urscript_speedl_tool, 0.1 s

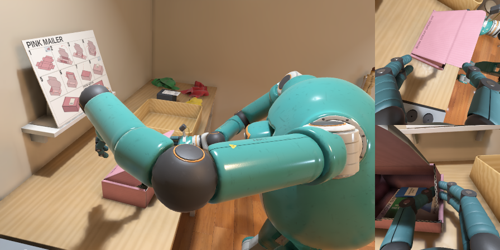R -78 532 879, -95 27 16, 17 -1 99, 0, tips 0 -7 145, 12 8 146, -12 8 146. L -159 401 642, 10 83 55, 98 -19 11, 100, tips 0 59 146, 12 -58 146, -12 -58 146. Base. Camera 635, 3 44 90, 100 -7 0

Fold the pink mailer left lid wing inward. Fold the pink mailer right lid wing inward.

speedl(in_tool([0.000, 0.000, 0.000, 0.00, 0.00, 0.00]), a=5) # right
rq_move(255) # right
set_thumb([0.000, 0.000, 0.000]) # right
set_index([0.000, 0.000, 0.000]) # right
set_middle([0.000, 0.000, 0.000]) # right
speedl(in_tool([0.212, 0.104, 0.133, -0.80, -0.81, 0.35]), a=5) # left
rq_move(53) # left
set_thumb([0.000, 0.000, 0.000]) # left
set_index([0.000, 0.000, 0.000]) # left
set_middle([0.000, 0.000, 0.000]) # left
set_base([0.000, 0.000, 0.00])
